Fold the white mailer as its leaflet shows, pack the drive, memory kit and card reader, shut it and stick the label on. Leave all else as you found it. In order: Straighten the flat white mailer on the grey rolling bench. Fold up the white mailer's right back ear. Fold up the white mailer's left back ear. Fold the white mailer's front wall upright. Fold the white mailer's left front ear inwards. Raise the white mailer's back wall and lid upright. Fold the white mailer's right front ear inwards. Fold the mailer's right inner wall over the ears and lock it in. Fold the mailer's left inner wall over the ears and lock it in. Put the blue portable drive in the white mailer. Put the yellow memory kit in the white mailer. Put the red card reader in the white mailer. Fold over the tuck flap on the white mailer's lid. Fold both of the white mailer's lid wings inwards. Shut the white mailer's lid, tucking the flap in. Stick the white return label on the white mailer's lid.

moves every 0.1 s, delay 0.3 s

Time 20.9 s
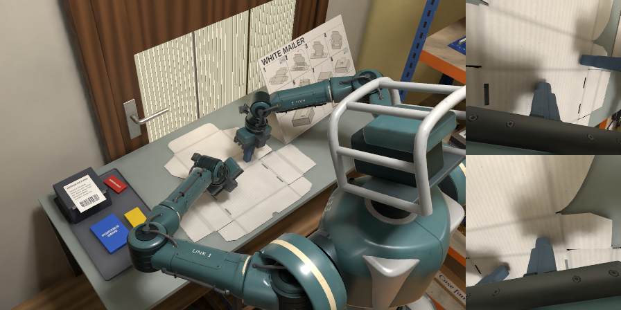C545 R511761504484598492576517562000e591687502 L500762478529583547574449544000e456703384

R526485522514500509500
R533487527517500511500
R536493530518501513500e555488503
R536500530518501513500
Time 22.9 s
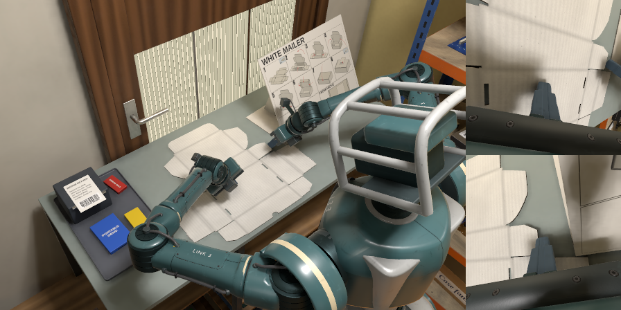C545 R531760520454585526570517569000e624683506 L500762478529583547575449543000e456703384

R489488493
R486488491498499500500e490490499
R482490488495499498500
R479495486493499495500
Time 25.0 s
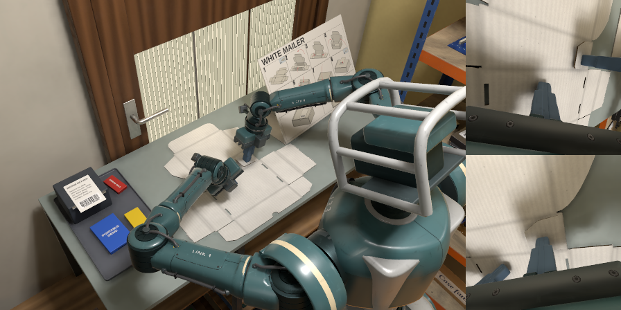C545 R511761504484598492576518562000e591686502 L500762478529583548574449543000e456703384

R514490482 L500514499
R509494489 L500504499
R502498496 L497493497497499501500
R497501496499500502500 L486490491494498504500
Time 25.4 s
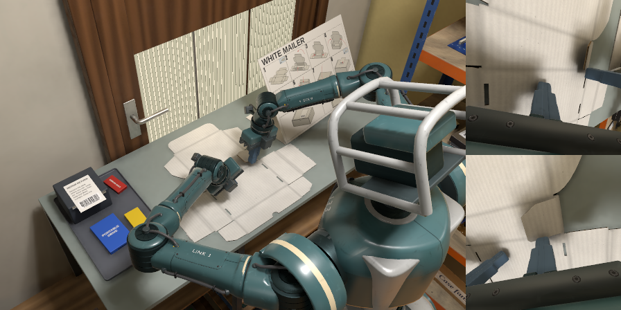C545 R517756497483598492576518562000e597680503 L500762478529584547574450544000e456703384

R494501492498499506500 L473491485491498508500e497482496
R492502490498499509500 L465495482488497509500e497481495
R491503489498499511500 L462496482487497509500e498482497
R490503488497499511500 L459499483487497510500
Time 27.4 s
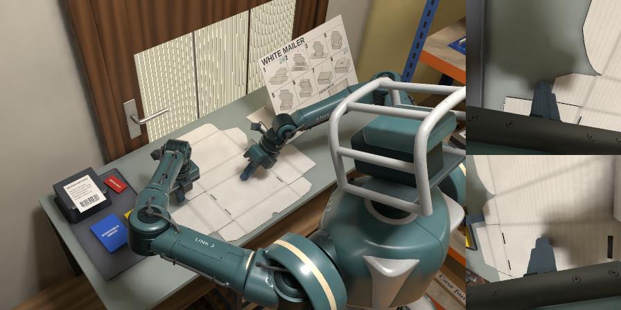C545 R508761484448584483560550562000e605690506 L460763463495600506578500563000e456692387

R501523500e492506499 L506502504
Re493503499 L504501505501501499500
L502499505503501496500
L503496505506501492500
L503492505507501491500
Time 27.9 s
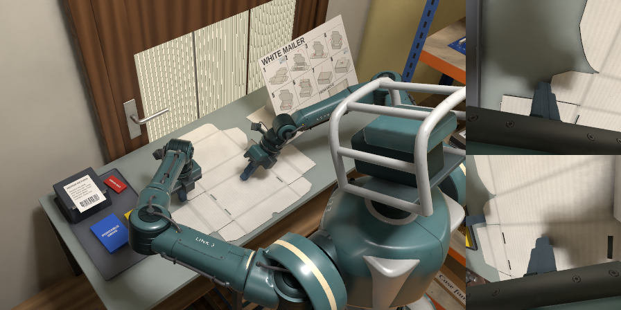C545 R508761484448583483560551562000e605689506 L462763464495600506578500563000e457691388

L504490506506501492500
L506489507505501493500
L507488508504501494500
L510488510503501496500
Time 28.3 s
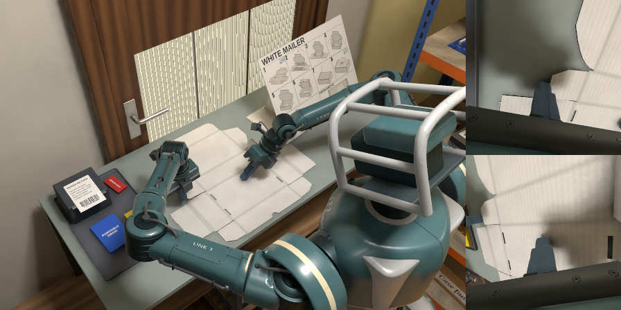C545 R508761484448583483560551562000e605689506 L462761464504599513578489562000e455693383

L513488512502501497500
L517491516
L521494519
L523501520499500498500
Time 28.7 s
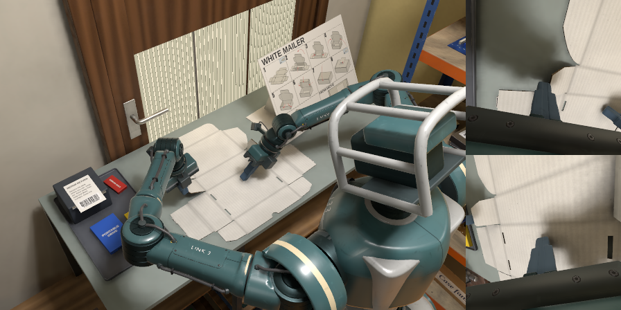C545 R508761484448583483560550562000e605689506 L464754466510598518578481560000e454691382

L520502519499500498500
L518507517499500498500e509499518
L516512515498500498500e509503517
L513516513e508507515
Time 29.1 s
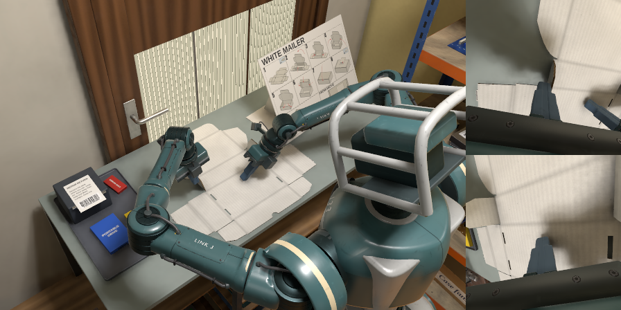C545 R508761484447583483560551562000e605689506 L474751473512598517577480560000e458691390

L510519511e507509512
L505518508499500501500e506506510
L502516505498500502500
L500512503498500502500
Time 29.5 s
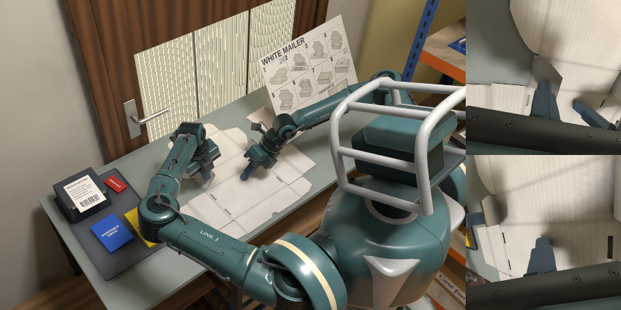C545 R508761484447583483560551562000e605689506 L481756479514598516577480560000e461693397

L499509502
hold
L498505501
hold
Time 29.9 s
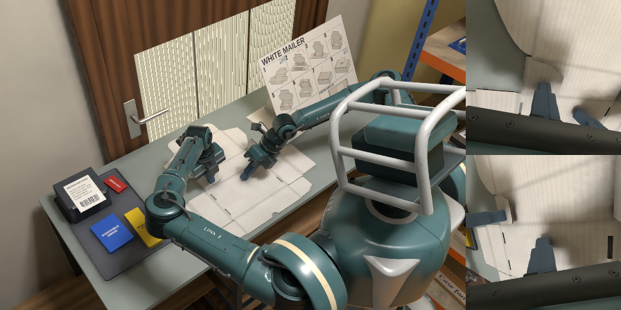C545 R508761484447583483560551562000e605689506 L482761480511598514578483561000e463695400

hold
L498498501
L499492500
L505491492501500498500
L512493482503502496500
L515494472504510497500
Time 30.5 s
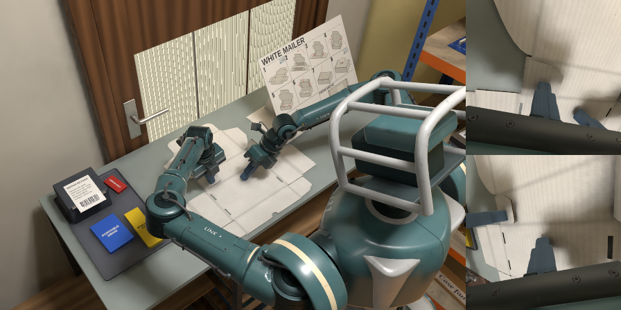C545 R508761484447583483560551562000e605689506 L482760480511598514578483561000e463694399

L517494466503519500500e486494471
L515497467502527503500e490494478
L511499470501532506500e494493485
L509500473501534507500
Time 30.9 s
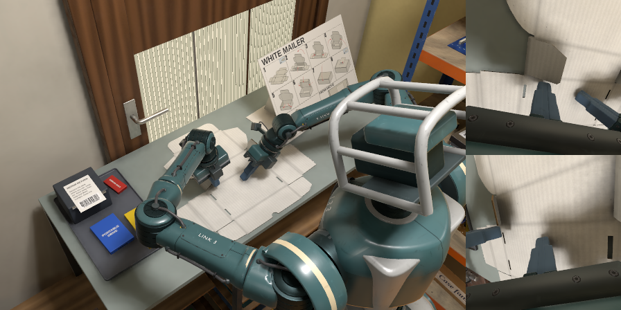C545 R508761484447583483560551562000e605689506 L488756470516597517583478551000e457692388

L510500475500534507500
L516502476500534507500
L522504479499533507500
L532507482498532507500
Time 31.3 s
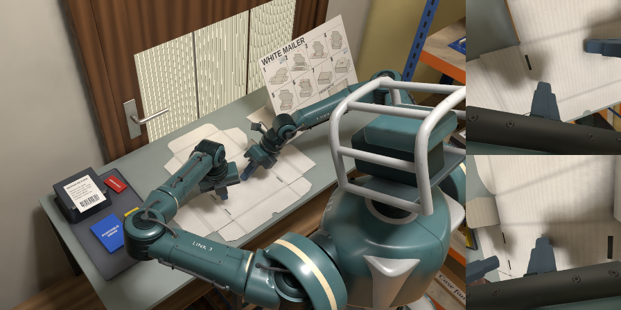C545 R508761484447583483560551562000e605689506 L495755456514598512599485506000e454690382

L541509485498532506500e511496526
L543511487498530506500e514496530
L542510488498528505500e519498534
L535508490498524504500
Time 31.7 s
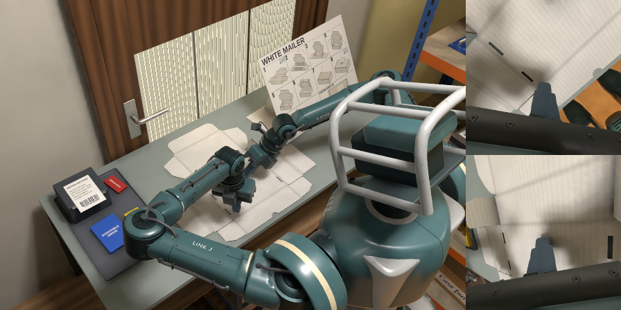C545 R508761484447583483560551562000e605689506 L507756447507600505590496457000e457689388

L525506494498518503500
L513510497498509502500
L503511500
L498510502500500499500
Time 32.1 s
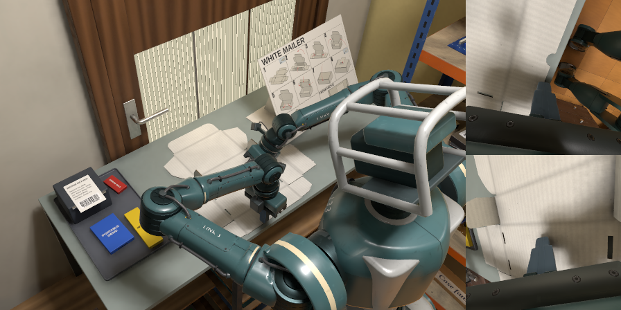C545 R508761484447583483560551562000e605689506 L525760442501600501566500425000e464688401

L498509502
hold
hold
R501524500 L496504505499500499500
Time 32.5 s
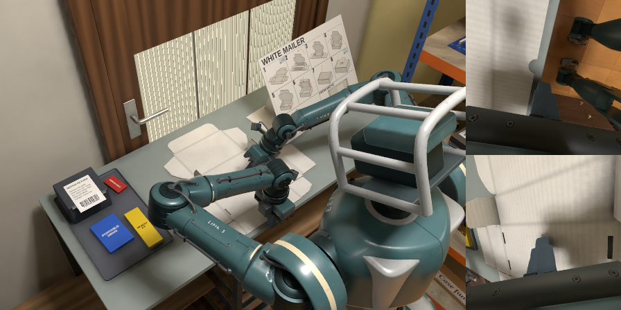C545 R508761484447583483560551562000e605689506 L527763441500600500562501421000e465690402

R501525500 L493503509498500498500
L491502511500500499500
L492503510502500501500
L495501507506500504500
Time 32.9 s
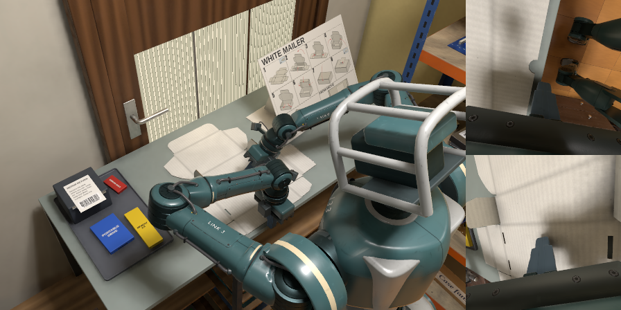C545 R508761484447583483560551562000e605690506 L527763441500600499562499421000e465691402

L495499507510500507500
L495498507511500508500
L495496506510499507500
L495493506508499506500
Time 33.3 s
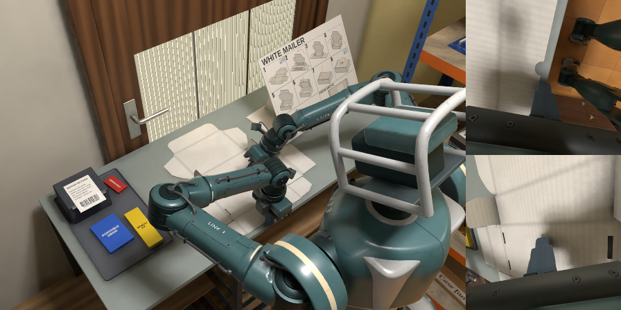C545 R508761484447583483560551562000e605690506 L525763443497600504561505421000e465689403

L495491506506500504500
L494489507504500503500
L494488508503499502500
L492487510503499503500
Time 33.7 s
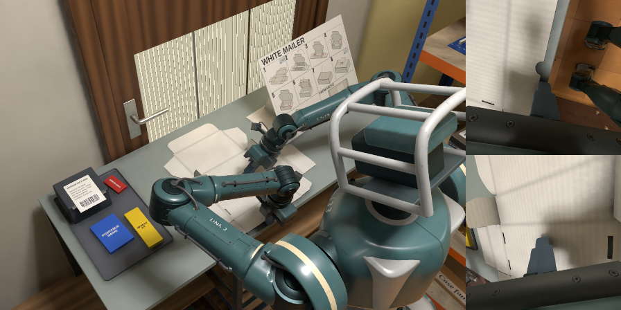C545 R508761484447583483560551562000e605690506 L525761443487598516560521423000e466687404

L489487513505500503500
L485489517506500504500
L480491520508499506500e500488497
L475495522509499507500
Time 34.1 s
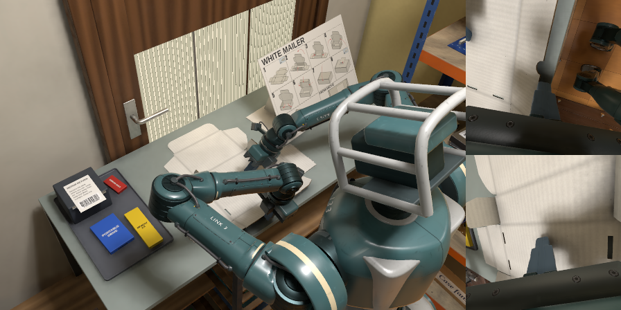C545 R508761484447583483560551562000e605690506 L524756445484597520560525424000e466683403

R501526500 L472499519508500506500
L471503516507500506500
L469506515507499506500
L469513514506499505500
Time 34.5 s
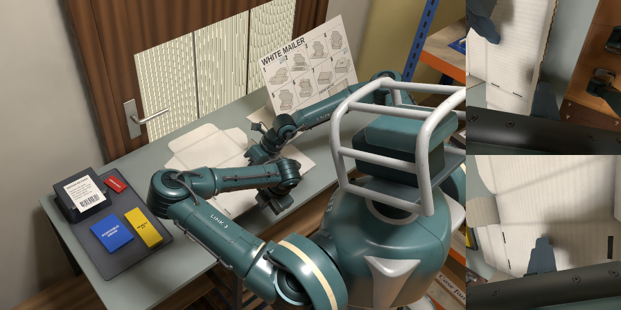C545 R508761484447583483560551562000e605689506 L517751451477593530557538427000e465680401

L470519512504499504500
L476524510502499502500
L483525508
L486522504
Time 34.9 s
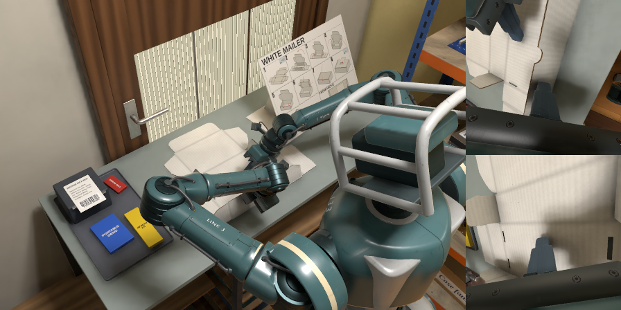C545 R508761484447583483560551562000e605689506 L506754456470587539553549431000e462682397

hold
hold
hold
L488518502
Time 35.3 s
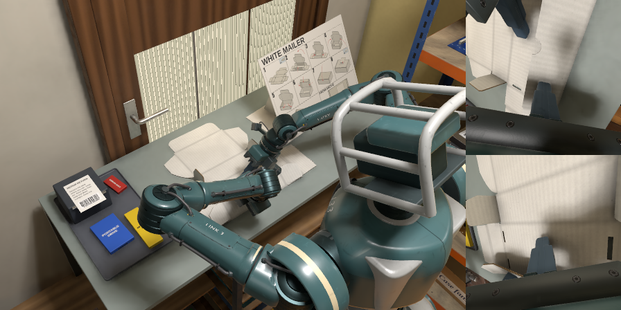C545 R508761484446583483559551562000e605690506 L503758458469585542552552432000e461684396

hold
hold
hold
hold
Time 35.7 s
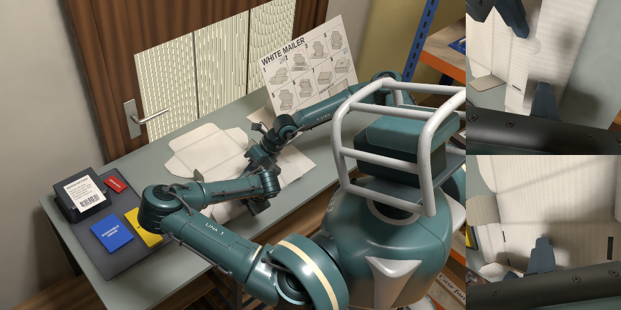C545 R508761484446583483559551562000e605690506 L503758458469585542552552432000e461685396

hold
hold
hold
hold
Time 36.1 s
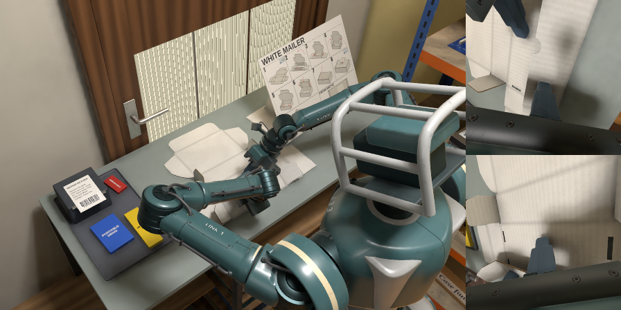C545 R508761484446583483559551562000e605690506 L503758459469586542552552432000e461685396

hold
hold
hold
hold
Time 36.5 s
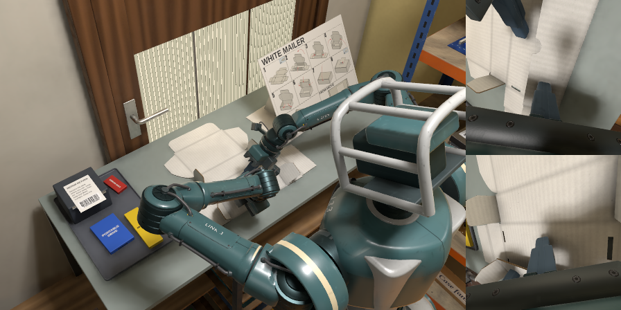C545 R508761484447583483559551562000e605690506 L503759459470586542552551432000e461685396

hold
hold
hold
hold
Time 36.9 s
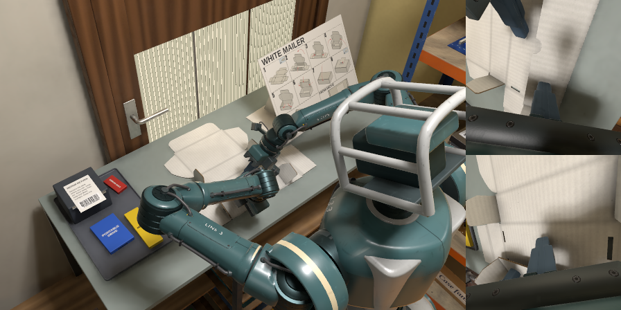C545 R508761484447583483559551562000e605689506 L503759459470586542552551432000e461685396

L489500493496500496500
L488489485493502491500e487487472
L491487477492503488500e485485464
L495492473492503487500
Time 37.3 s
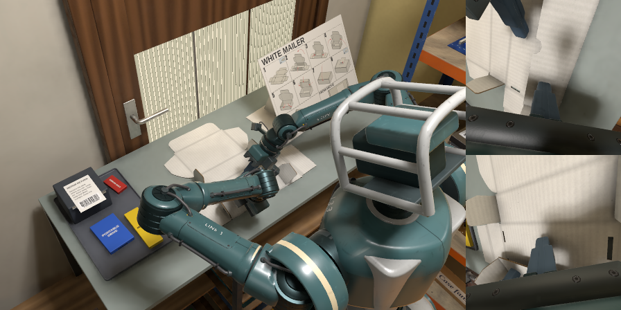C545 R508761484447583483559551562000e605689506 L503759459471586541553551432000e460685394

L491500471492502486500
L484506471492502485500
L478513475490501485500
L477514485491501486500
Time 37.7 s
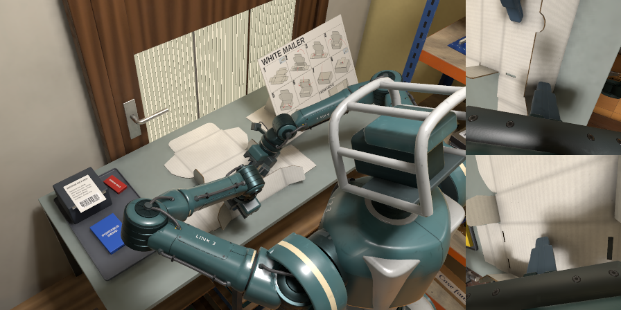C545 R508761484447583483560551562000e605689506 L500754447489594532557532425000e453681377

L480510500494501491500
L484504512
L488502521
L492502524e503498520
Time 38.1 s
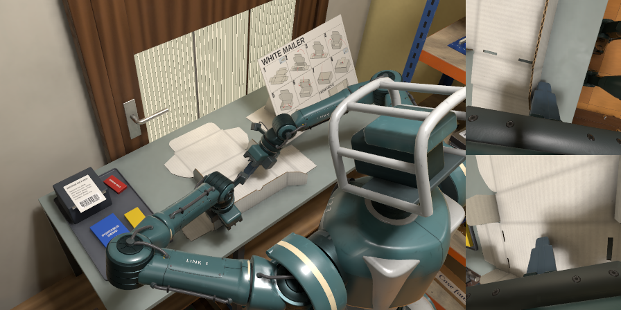C545 R508761484447583483560551562000e605689506 L492758438510597521560510421000e451686363

L498502526e504497523
L504501527e505499525
L509502524e506501525
L513502520e506499522
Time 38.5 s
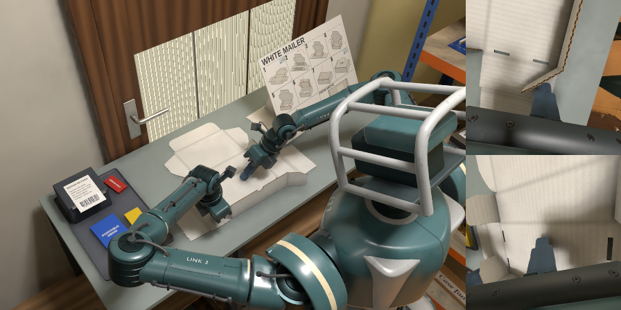C545 R508761484447583483560551562000e605689506 L488758446511597519560509421000e452685371

L516502515
L518502511
L518502507
L517502503
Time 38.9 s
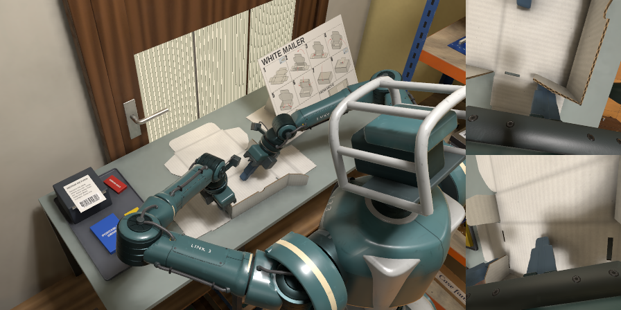C545 R508761484447583483560551562000e605689506 L493758455511598519560509421000e454685381

L514502499
L511502497
L506502498
hold
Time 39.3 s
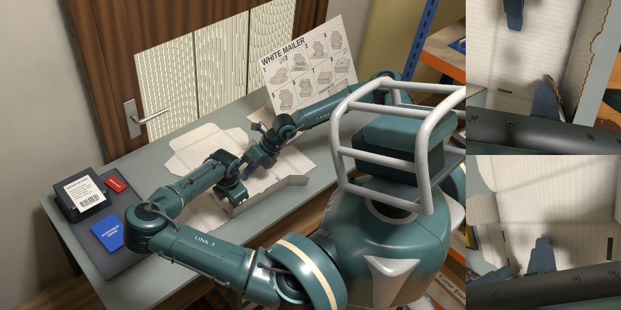C545 R508761484447583483560551562000e605689506 L502758457511597520560509421000e456685385

hold
L498502502
hold
hold
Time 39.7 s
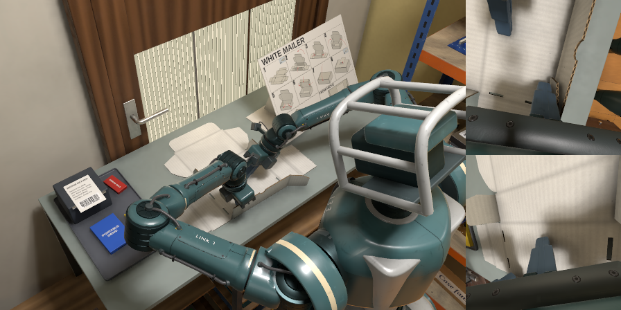C545 R508761484447583483560551562000e605689506 L504758456511597520560510421000e456685386

L498503502
L497504503
L497504503
hold
